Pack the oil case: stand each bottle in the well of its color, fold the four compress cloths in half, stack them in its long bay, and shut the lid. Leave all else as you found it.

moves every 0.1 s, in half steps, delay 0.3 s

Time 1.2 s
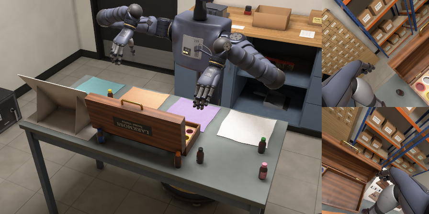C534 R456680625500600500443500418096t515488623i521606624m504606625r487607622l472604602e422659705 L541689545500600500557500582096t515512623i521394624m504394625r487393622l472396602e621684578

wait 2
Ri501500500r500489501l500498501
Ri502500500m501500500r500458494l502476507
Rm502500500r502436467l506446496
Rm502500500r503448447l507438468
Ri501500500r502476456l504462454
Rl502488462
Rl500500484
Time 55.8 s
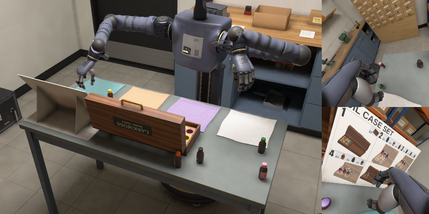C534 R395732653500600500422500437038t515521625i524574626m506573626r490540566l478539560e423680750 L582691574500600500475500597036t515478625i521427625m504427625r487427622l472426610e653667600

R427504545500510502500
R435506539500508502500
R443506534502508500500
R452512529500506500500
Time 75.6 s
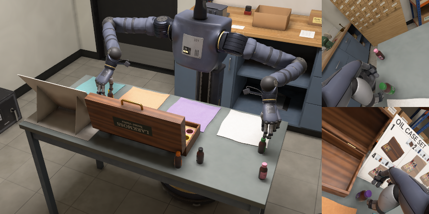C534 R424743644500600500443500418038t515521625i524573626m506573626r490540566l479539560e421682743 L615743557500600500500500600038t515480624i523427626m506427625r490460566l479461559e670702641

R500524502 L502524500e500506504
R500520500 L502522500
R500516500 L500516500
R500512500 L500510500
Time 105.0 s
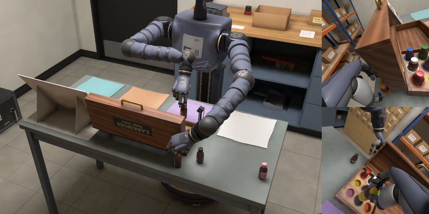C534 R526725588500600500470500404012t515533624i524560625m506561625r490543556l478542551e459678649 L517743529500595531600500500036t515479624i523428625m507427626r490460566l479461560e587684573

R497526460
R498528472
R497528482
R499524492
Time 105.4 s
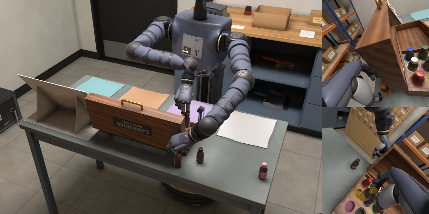C534 R527730577500600500472500404012t515533624i524560625m506561625r490543556l478542551e465680645 L517743529500595530600500500036t515479624i523428625m507427626r490460566l479461560e587684573

R498522498
R500516500
R500510500
R500504500
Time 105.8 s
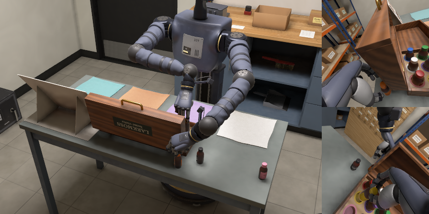C534 R527735573500600500472500404012t515533624i524560625m506561625r490543556l478542551e467683645 L517743529500595531600500500036t515479624i523428625m507427626r490460566l479461560e587684573

hold
hold
R500502502
R500504502
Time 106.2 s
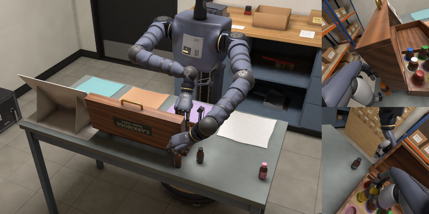C534 R527738573500600500471500404012t515533624i524560625m506561625r490543556l478542551e468685645 L517743529500595531600500500036t515479624i523428625m507427626r490460566l479461560e587684573

R500510502
R500514502
R500516502
R500518500
R500520500
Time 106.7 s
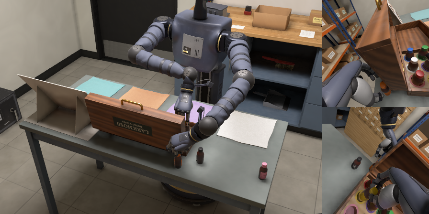C534 R527739574500600500471500404012t515533624i524560625m506561625r490543556l478542551e467685645 L517743529500595531600500500036t515479624i523428625m507427626r490460566l479461560e587684573

R502518500e504518500
R500518500e502522502
R500518502e504528502
R498514500e502526504
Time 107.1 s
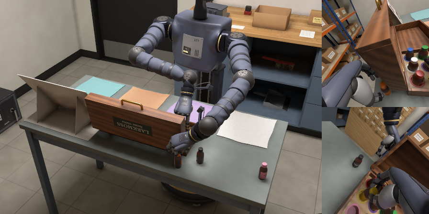C534 R527743573500600500471500404012t515533624i524560625m506561625r490543556l478542551e468687645 L517743529500595531600500500036t515479624i523428625m507427626r490460566l479461560e587684573

R500510500e504522502
R500506500
R500504502
R500502500
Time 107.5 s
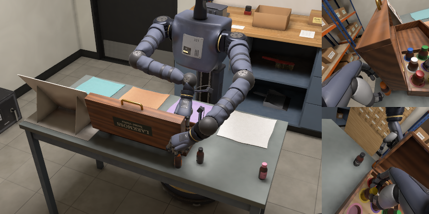C534 R527747573500600500471500404012t515533624i524560625m506561625r490543556l478542551e468693645 L517743529500595531600500500036t515479624i523428625m507427626r490460566l479461560e587684573

hold
hold
hold
Rt500508498i499495499m500496499
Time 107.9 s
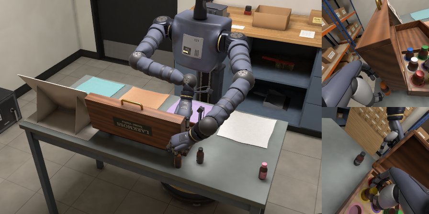C534 R527748573500600500471500404012t515533624i524560625m506561625r490543556l478542551e468694646 L517743529500595531600500500036t515479624i523428625m507427626r490460566l479461560e587684573

Rt499500500i500499500m500499500
Rt500498500i500501500m500501500
Rt500498500i500503500m500503500
Rt500497500i500504500m500504500
Rt500494500i500508500m500507500r500499502l500499501
Rr500497503l500500503
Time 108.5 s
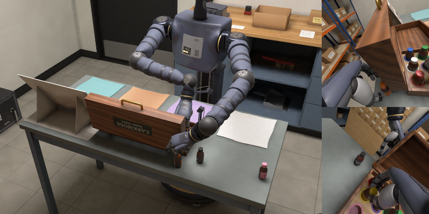C534 R527748573500600500471500404015t515531625i524561626m506562626r490543556l478542551e468694646 L517743529500595531600500500036t515479624i523428625m507427626r490460566l479461560e587684573

Rr500498506l500499503
Rr500499504l501498506
Rr500500503
Rr500500502l500500503
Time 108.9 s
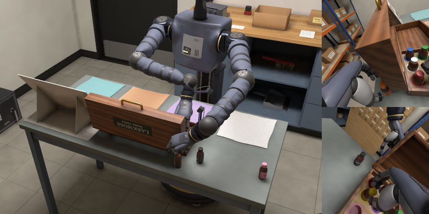C534 R527748573500600500471500404028t515526625i524568626m506568626r490541558l478541552e468694646 L517743529500595531600500500036t515479624i523428625m507427626r490460566l479461560e587684573

Rr500500502l500500502
Rr500500502
Rr500500502
Rr500500502
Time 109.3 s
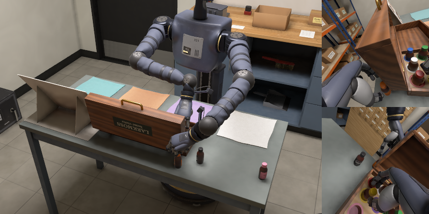C534 R527748573500600500471500404030t515524625i524569626m506570626r490540563l478540558e468694646 L517743529500595531600500500036t515479624i523428625m507427626r490460566l479461560e587684573

R500496502r500500502 L500502502
R500490502 L498504504
R500478500 L498508504
R500468500 L496514506
R498456504 L495520510
R491444507502502500500 L497522510
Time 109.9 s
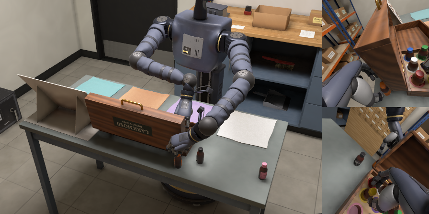C534 R527747574500600500471500404030t515524625i524569626m506570626r490540566l478539559e468694646 L517743530500595531600500500036t515479624i523428625m507427626r490460566l479461560e587685573

R479442519500506500500 L499520508
R457452535500510500500 L500518506
R440462550500514500500e448488526 L500514506
R432468555502516500500e441492534 L498508504
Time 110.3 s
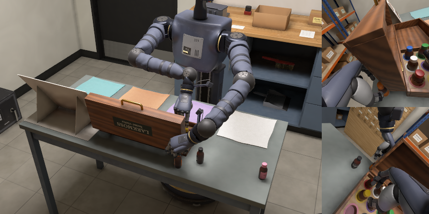C534 R526738574500600500471500404030t515524625i524570626m506570626r490540566l478539559e467689645 L516747531500595531600500500036t515479624i523428625m507427626r490460566l479461560e588686574

R432474557502516500500e441494538 L498504502
R432476557502518500500
R432476557502518500500 Lt500494500i500505500m500506500
R432474557502518502500
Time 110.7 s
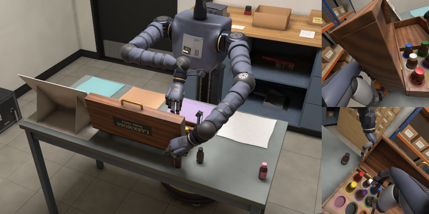C534 R515729584500600500462500408030t515524625i524570626m506570626r490540566l478539559e456685651 L516751532500595531600500500036t515479624i523428625m507427626r490460566l479461560e588688574

R430474559500518502500 Lt500494500i500505500m500506500
R430474559500516500500 Lt500495500i500505500m500506500
R430476557502516500500 Lt500496500i500505500m500506500
R432476557502518500500e454468559 Lt500496500i500505500m500506500
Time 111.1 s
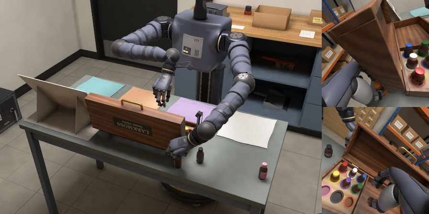C534 R500723596500600500450500413030t515524625i524570626m506570626r490540566l478539559e444683660 L516751532500595531600500500028t515475624i523431625m507432626r490460566l479461560e588688574

R432474557502518500500e455462563 Lt500496500i500506500m500506500e500496500
R432474557502518500500e457470569 Lt500500499i500506500m500506500
R432476559502516500500e463466574 Lt500496499i500502499m499503499
R432474557502516500500e466460578 Lt501488497i499503498m499504497r500500498l500500498
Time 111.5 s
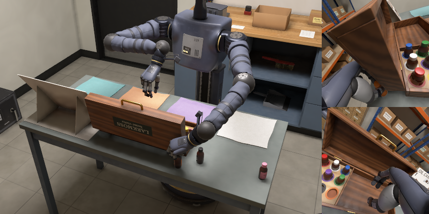C534 R485718608500600499440500420030t515524625i524570626m506570626r490540566l478539559e433678673 L516751532500595531600500500017t515470625i524437626m507438626r490460566l479461560e588688574

R432474557502518500500e470476578 Lt502481494i499505497m499506496r500500497
R432474557500518500500 Lt502481494i499507497m500507496l501500497
R432474555500516500500 Li499509497m500508496r500500497
R434474555502516500500 Lt502484495m500509496r500500497l501499498
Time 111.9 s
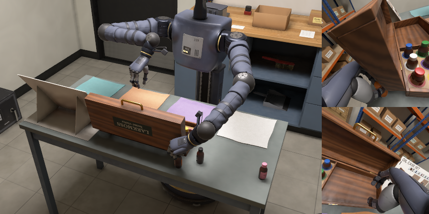C534 R470712621500600500430500429030t515524625i524570626m506570626r490540566l478539559e424671689 L516751532500595531600500500014t515470624i524439625m506441626r490460566l479461559e588688574

R440476552502516500500 Ll500500498
R445480546502514502500 Lr500500497l500500498
R451482541500512502500 Lt501489497i498506498m499507497l500500498
R457484535500510500500 Lr500499497l500499498
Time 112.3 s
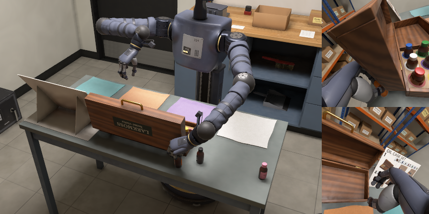C534 R456707633501600500421500438030t515524625i524570626m506570626r490540566l478539559e419669706 L516751532500595531600500500013t515468624i524439625m507440626r490460562l479460556e588688574

R466486530500508500500 Ll500499498
R472490524502508500500 Lr500499498l500499498
R479492517
R485494511500504500500 Lr500499499l500499498
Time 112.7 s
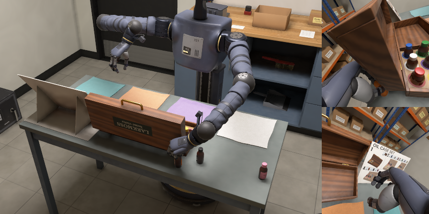C534 R445703642500600500416500446030t515524625i524570626m506570626r490540566l478539559e418669720 L516751532500595531600500500013t515468624i524439625m506440626r490460559l479460554e588688574

R491496507
hold
Lr499499499
hold
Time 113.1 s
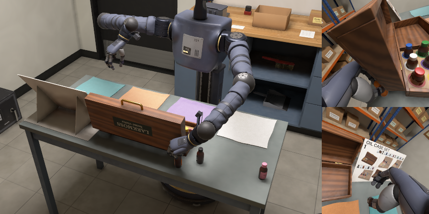C534 R440701646500600500414500449030t515524625i524570626m506570626r490540566l478539559e418669725 L516751532500595531600500500013t515468624i524439625m506441626r490459557l478459552e588688574

hold
L502496500
L502492498
L504486494
L509482491
L517482487
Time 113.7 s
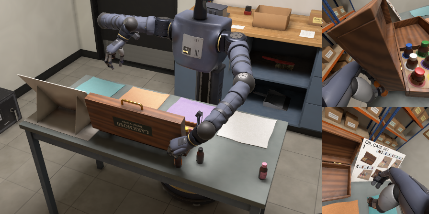C534 R439701646500600500414500450030t515524625i524570626m506570626r490540566l478539559e418669726 L516751532500595531600500500013t515468624i524439625m506441626r490458556l478458550e588688574

L525486484t501486496i499507498r500499500
L533484480t501485496i499508498m500508497
L538480479500498500500t502483494i499509497m500509496
L542474479502496500500
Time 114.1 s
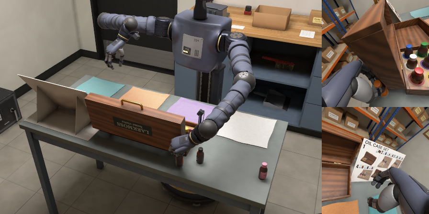C534 R439701647500600500414500450030t515524625i524570626m506570626r490540566l478539559e418669726 L518747530500595530600500500013t515468624i524439625m506441626r490458556l478458550e589686574

L547466481502494500500t502484495i498509497
L551458486500492500500
L555450490500488500500e560466500
L559444494500486500500
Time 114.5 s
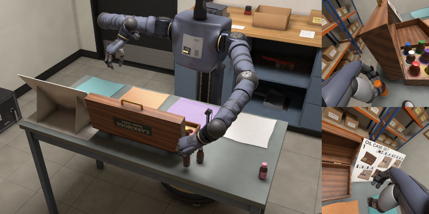C534 R439701646500600500414500450030t515524625i524570626m506570626r490540566l478539559e418669726 L526743526499595531600500502013t515468624i524439625m507440626r490457556l478458550e592685573

L562442502500484500500
L561448520500482500500
L555454540500478500500
L546466559500478500500
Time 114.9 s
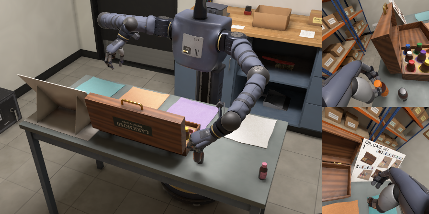C534 R439701646500600500414500450030t515524625i524570626m506570626r490540566l478539559e418669726 L537733523497595531600500510013t514468624i524439625m507440626r490457556l478458550e605679574

L535478575500478500500
L524488584502480500500e591492553
R500500500 L518494585502482500500e579496552
L512496587502482500500
